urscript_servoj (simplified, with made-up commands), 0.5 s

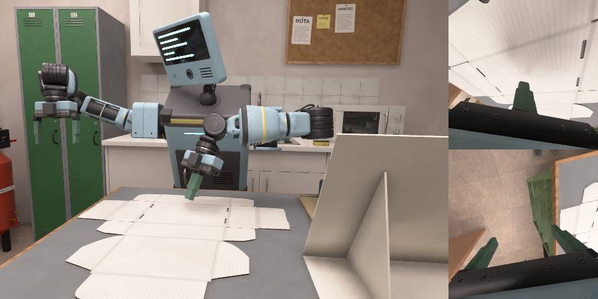R joints 39 105 15 113 112 -94 27, 400 -449 178, 15 5 -99, 0 100 5, 110. L joints 131 24 -94 111 -103 68 -123, 508 -7 49, 34 -29 -89, 57 82 -5, 0. Torso joints 331. Base. Camera 1279 123 300, -99 -5 -15, -5 100 2
right: servoj([0.6862, 1.8409, 0.2568, 1.9805, 1.9571, -1.6456, 0.4793])
right: rq_move(0)
left: servoj([2.2874, 0.4171, -1.6460, 1.9389, -1.7985, 1.1927, -2.1492])
left: rq_move(255)
set_torso([0.331])
set_base([0.000, 0.000, 0.0000])

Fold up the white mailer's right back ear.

right: servoj([0.7744, 1.3267, 0.3854, 2.1548, 1.6070, -1.8458, 0.5765])
left: servoj([2.3013, 0.3943, -1.6465, 1.7403, -1.6588, 1.2370, -2.1758])
left: rq_move(254)
set_torso([0.329])
set_base([0.000, 0.000, 0.0002])
